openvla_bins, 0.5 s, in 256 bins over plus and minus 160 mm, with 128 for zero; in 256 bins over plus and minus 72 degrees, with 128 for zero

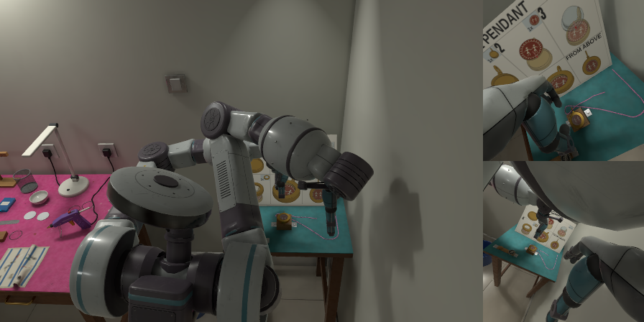R 251 138 1050, 7 79 60, 19 -60 77, 119, tips 21 -14 152, 30 130 154, 6 130 155. L 158 137 1467, 3 98 18, -10 18 -98, 27, tips 24 -25 133, 25 -91 135, 9 -55 92. Base. Camera 1145, -8 -79 -60

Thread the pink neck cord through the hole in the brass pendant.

128 128 128 128 128 128 255 128 128 128 128 128 128 128 128 128 127 127 128 128 128 128 59 128 128 128 128 128 128 128 128 128 128 128 128
